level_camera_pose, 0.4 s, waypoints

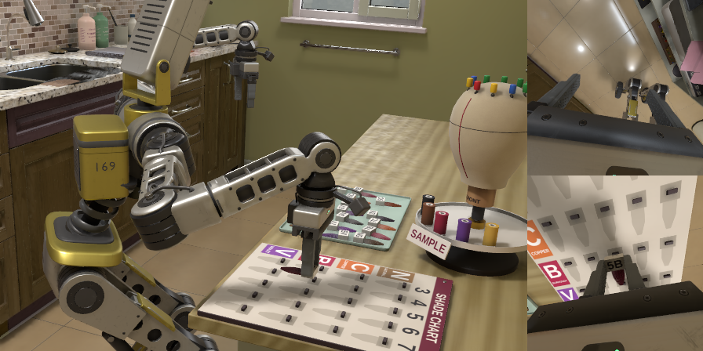R 110 501 1047, 0 100 0, -34 0 -94, 29. L -40 388 1954, 0 100 0, 35 0 -94, 110. Base. Camera 568, 2 31 95, 100 -5 0
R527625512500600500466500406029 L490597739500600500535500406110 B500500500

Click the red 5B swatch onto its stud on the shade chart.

R527633512500600500466500406000
